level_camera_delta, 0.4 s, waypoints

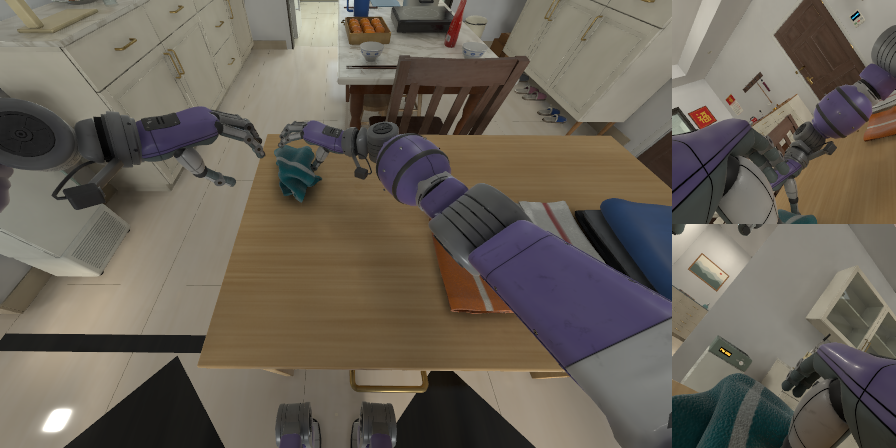R -98 391 496, -63 74 21, -71 -67 23, 84, tips 15 -3 125, 21 95 126, 4 96 126, -13 97 122. L -160 266 313, 41 87 29, -71 50 -49, 56, tips 15 -11 124, 21 -82 125, 4 -82 125, -13 -83 122. Base. Head 0 54. Camera 1213, 0 81 58, 100 0 0

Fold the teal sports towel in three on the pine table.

R504497498499501500486t500510500i500495500m500492500r500494500 L501500500500500500501t500500500i500500500m500500500r500501500 B500501500 E498500
